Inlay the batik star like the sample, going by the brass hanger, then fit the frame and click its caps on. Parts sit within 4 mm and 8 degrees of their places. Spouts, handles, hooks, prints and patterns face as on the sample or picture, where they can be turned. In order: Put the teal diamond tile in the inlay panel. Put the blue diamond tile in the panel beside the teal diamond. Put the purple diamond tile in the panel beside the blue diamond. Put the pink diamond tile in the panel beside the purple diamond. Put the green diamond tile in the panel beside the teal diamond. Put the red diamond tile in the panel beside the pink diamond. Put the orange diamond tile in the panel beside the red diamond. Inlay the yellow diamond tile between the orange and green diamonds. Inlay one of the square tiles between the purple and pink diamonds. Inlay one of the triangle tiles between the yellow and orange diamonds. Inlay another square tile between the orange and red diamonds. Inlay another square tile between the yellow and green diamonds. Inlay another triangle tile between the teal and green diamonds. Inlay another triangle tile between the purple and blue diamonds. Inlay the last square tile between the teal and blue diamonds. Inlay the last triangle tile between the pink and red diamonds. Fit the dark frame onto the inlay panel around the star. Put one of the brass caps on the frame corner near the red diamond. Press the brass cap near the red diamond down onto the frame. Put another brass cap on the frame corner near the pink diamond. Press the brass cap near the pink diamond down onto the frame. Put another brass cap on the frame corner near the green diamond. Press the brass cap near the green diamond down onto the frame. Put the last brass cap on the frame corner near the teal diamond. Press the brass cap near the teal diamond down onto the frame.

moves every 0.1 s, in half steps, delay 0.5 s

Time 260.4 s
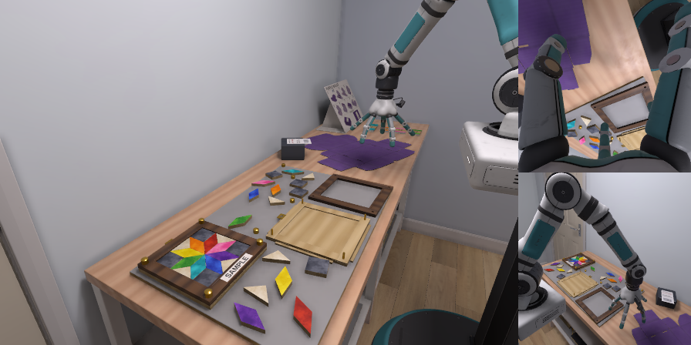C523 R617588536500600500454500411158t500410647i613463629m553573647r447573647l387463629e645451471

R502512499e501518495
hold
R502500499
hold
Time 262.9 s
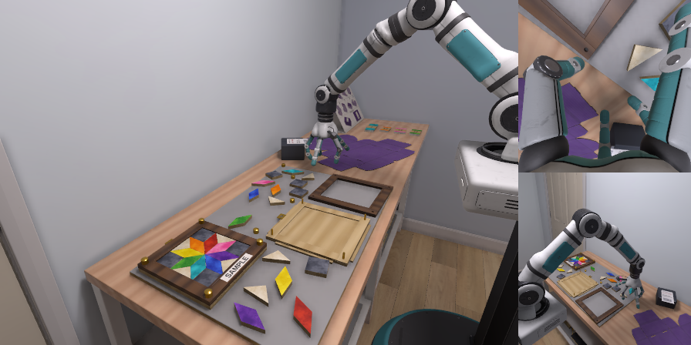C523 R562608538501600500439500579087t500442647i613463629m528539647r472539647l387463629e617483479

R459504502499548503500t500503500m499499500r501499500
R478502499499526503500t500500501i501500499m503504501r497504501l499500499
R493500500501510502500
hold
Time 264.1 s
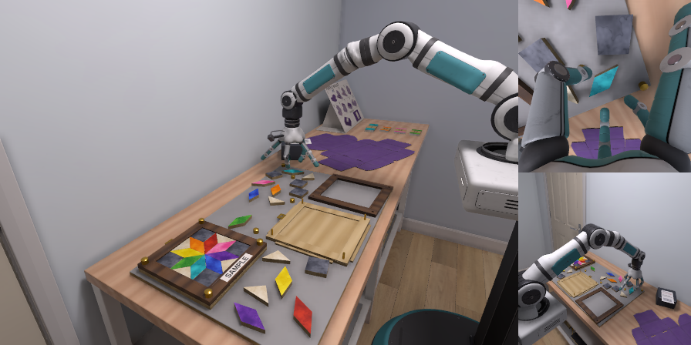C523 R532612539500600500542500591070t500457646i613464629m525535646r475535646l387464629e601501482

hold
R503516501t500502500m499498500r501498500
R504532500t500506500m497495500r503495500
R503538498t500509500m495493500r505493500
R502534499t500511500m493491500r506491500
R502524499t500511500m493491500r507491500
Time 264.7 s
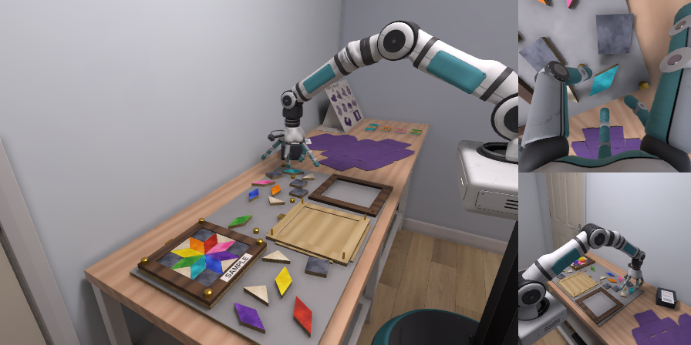C523 R532612539500600500542500591070t500457646i613464629m525535646r475535646l387464629e602500482

R502512499t500511500m493491500r507491500
R502504499t500501500m499499500r501499500
Rt500501500i497501502m499499500r501499500l503501502
Ri500499500m499498500l500499500
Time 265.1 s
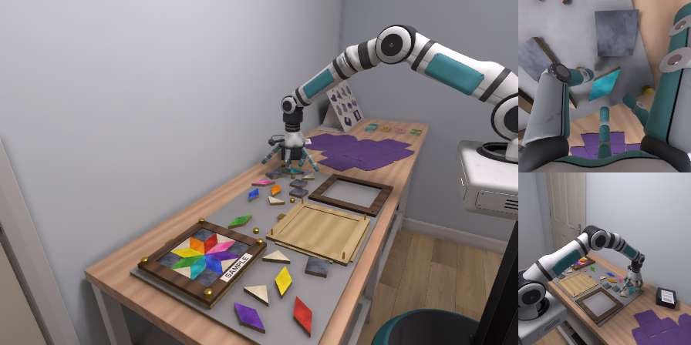C523 R533617539500600500542500591061t500462646i613464629m523531646r477531646l387464629e601503483

Ri501500499m500499500l499500499
Rt500501500i500500501m499499500r501499500l500500501
Ri500501500m499499500l500501500
Rt500504500i501500499m498497500r502496500l499500499
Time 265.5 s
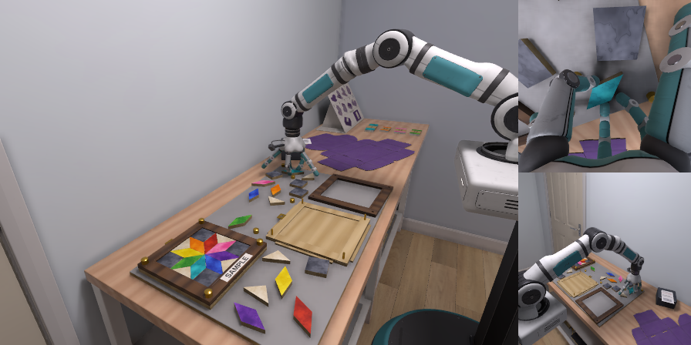C523 R532621539500600500542500591038t500474646i613464629m516522647r484522647l387464629e600505483

Rt500501499i501499499m499499499r501499499l499499499
Rt500501499i498500502m499499499l502500502
Rt500502499i496501503m499499499r501498499l504501503
Ri498501502l502501502
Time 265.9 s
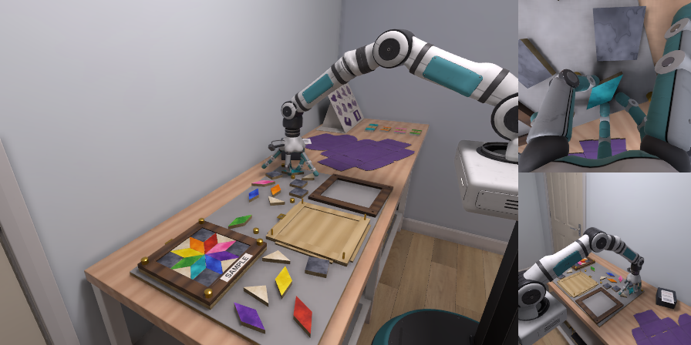C523 R532621539500600500542500591038t500473646i611464631m516522647r484523646l389464631e600505483

Rt500502500i499500501l501500501
Ri498501501l502501501
Ri499500501l501500501
R502488499
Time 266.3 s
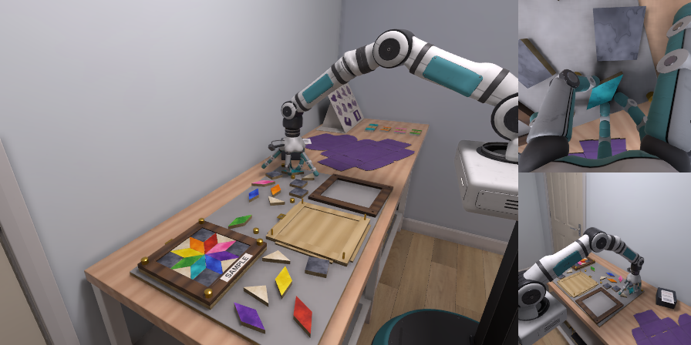C523 R532621539500600500542500591036t500474646i612464630m514520646r485522646l388464630e600505483

R502472499i499500501l501500501
R504454491500496500500i499500500l501500500
R504440479500492500500
R503442451500482500500i500500499l500500499
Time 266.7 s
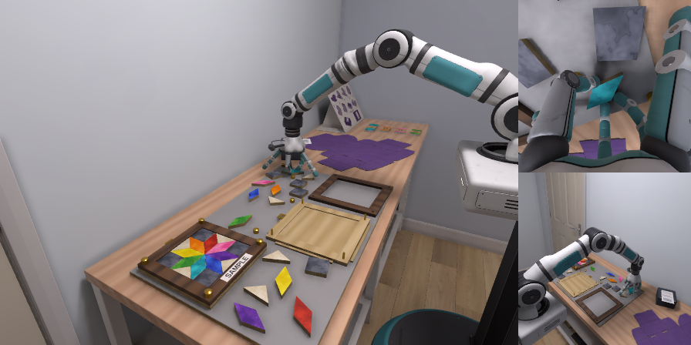C523 R532621539500600500542500591035t500474646i608465633m514519646r485522647l392465633e600505483

R506456421500470500500i500500501l500500501
R508474394500460500500
R508488375500452500500
R508496367498448501500
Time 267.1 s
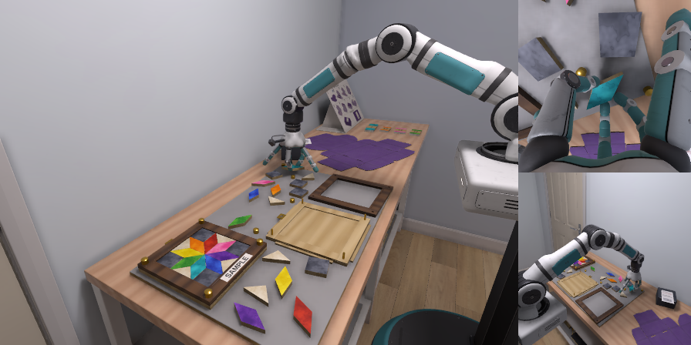C523 R533615538500600500540500592035t500474646i607465634m514519646r485522647l393465634e601502482

R508498367497448499500
R510498367499448498500i501500499l499500499
R510498367499448498500
R509498365498448501500
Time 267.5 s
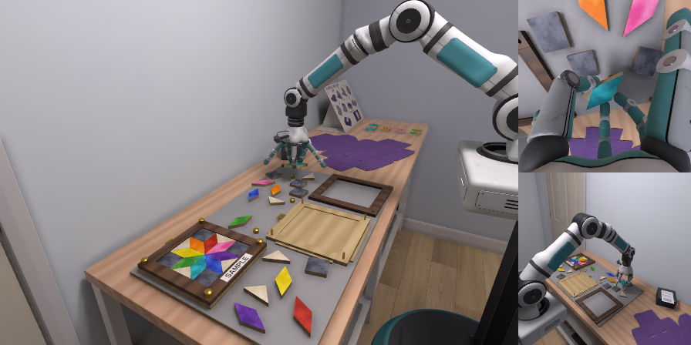C523 R534607519500600501516499599035t500474646i608465633m514519646r485522647l392465633e604489473

R508498367498448501500i499500500l501500500
R509498368499448498500
R509498368499450498500
R509504368498450501500
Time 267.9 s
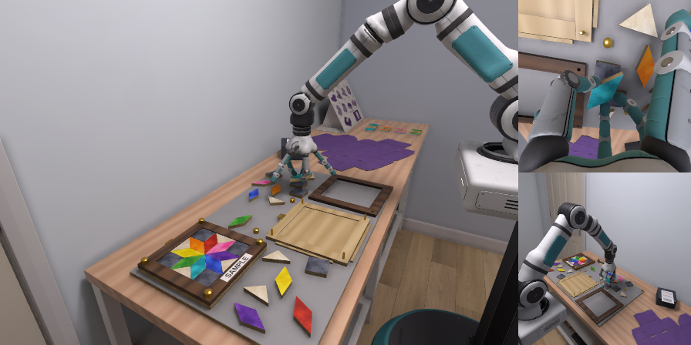C523 R535606489500600501475499597035t500474646i607465634m514519646r485522647l393465634e606479458

R511510369498448501500
R510518379497452499500
R507524393497458499500
R506524421497470499500
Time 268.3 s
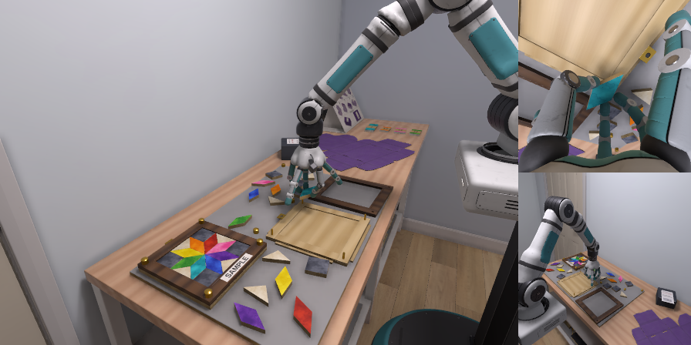C523 R537606459500600501439499580035t500474646i607465634m514519646r485522647l393465634e608473445

R504518453498482501500
R504510479498492501500
R503502493
hold
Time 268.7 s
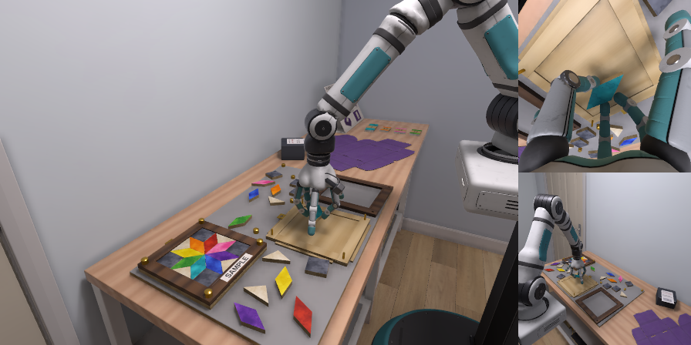C523 R538610431500600501414500552035t500474646i607465634m514519646r485522647l393465634e609472433

hold
R504506502500498500500
R505516504
R505518504500498500500
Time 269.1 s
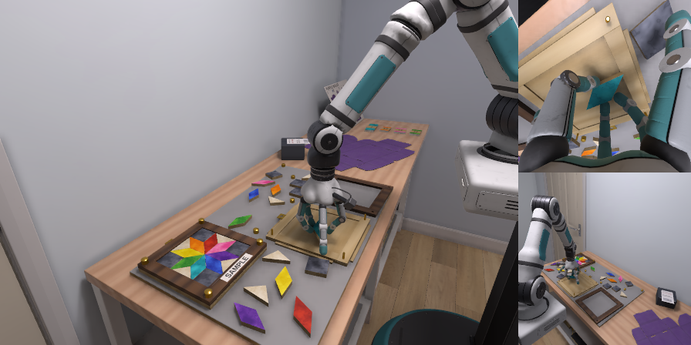C523 R539614421500600500409500540035t500474646i607465634m514519646r485522647l393465634e606474427

R505514504
R505508504
R506506506
R505506504
R503506501
